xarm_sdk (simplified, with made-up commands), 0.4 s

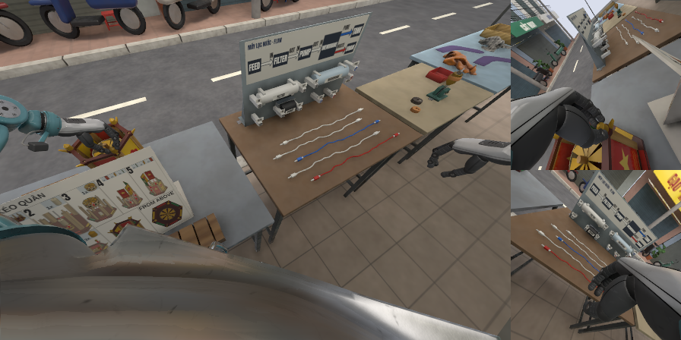R 520 -430 238, 3 -1 -100, 81 59 2, 21, tips 15 29 124, 24 65 125, 6 65 125. L 352 593 212, 0 0 -100, -94 33 0, 13, tips 15 -33 125, 24 -60 126, 7 -61 125. Base. Head 15 56. Camera 108 19 648, 54 15 -83, 26 -97 0
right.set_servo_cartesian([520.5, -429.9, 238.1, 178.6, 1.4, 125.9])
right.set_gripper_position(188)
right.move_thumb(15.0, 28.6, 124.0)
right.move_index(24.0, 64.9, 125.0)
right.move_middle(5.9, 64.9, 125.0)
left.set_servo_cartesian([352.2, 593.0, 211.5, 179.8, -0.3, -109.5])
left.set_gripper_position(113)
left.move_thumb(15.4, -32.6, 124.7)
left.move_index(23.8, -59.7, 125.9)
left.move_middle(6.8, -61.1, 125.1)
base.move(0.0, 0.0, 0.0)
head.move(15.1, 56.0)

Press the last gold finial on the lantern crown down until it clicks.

right.set_servo_cartesian([520.3, -430.0, 238.1, 178.6, 1.4, 125.9])
right.set_gripper_position(195)
right.move_thumb(15.1, 28.6, 124.0)
right.move_middle(5.9, 64.9, 124.9)
left.set_servo_cartesian([352.4, 593.1, 219.6, 179.9, -0.3, -109.5])
left.set_gripper_position(149)
left.move_thumb(15.3, -30.0, 124.6)
left.move_index(24.0, -62.5, 125.8)
left.move_middle(6.8, -63.4, 125.3)
head.move(15.0, 56.0)
